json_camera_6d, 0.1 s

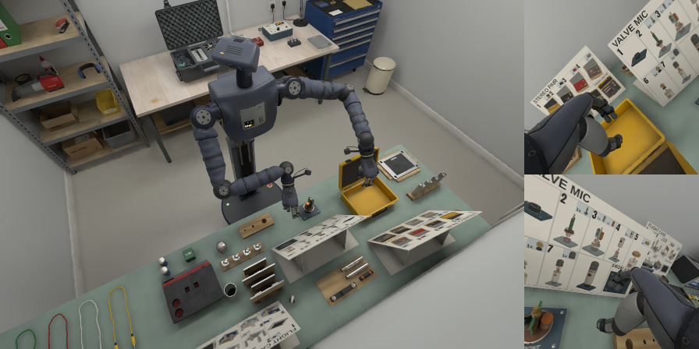R 163 175 1325, 14 64 76, 6 76 -65, 64, tips 15 7 125, 24 87 125, 6 86 125, -10 40 66, -21 39 60. L 515 32 1348, 3 57 82, -29 -78 55, 30, tips 15 -24 124, 23 -69 125, 6 -69 125, -10 -40 66, -21 -39 60. Base. Camera 2153, -3 -57 -82
{"right": {"position": [0.163, 0.175, 1.325], "rotation": [0.988, -0.138, -0.068, 0.061, 0.756, -0.652], "gripper": 0.064, "thumb": [0.015, 0.007, 0.125], "index": [0.024, 0.087, 0.125], "middle": [0.006, 0.086, 0.125], "ring": [-0.010, 0.040, 0.066], "little": [-0.021, 0.039, 0.060]}, "left": {"position": [0.515, 0.032, 1.348], "rotation": [-0.957, 0.252, -0.144, -0.289, -0.783, 0.551], "gripper": 0.030, "thumb": [0.015, -0.024, 0.124], "index": [0.023, -0.069, 0.125], "middle": [0.006, -0.069, 0.125], "ring": [-0.010, -0.040, 0.066], "little": [-0.021, -0.039, 0.060]}, "base": [0.000, 0.000, 0.000]}

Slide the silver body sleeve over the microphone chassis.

{"right": {"position": [0.128, 0.210, 1.303], "rotation": [0.990, -0.129, -0.057, 0.063, 0.764, -0.642], "gripper": 0.070, "thumb": [0.015, 0.004, 0.124], "index": [0.024, 0.089, 0.125], "middle": [0.006, 0.089, 0.125], "ring": [-0.010, 0.040, 0.066], "little": [-0.021, 0.039, 0.060]}, "left": {"position": [0.514, 0.032, 1.348], "rotation": [-0.957, 0.253, -0.142, -0.289, -0.783, 0.551], "gripper": 0.030, "thumb": [0.015, -0.024, 0.124], "index": [0.023, -0.069, 0.125], "middle": [0.006, -0.069, 0.125], "ring": [-0.010, -0.041, 0.066], "little": [-0.021, -0.039, 0.060]}, "base": [0.000, 0.000, 0.000]}
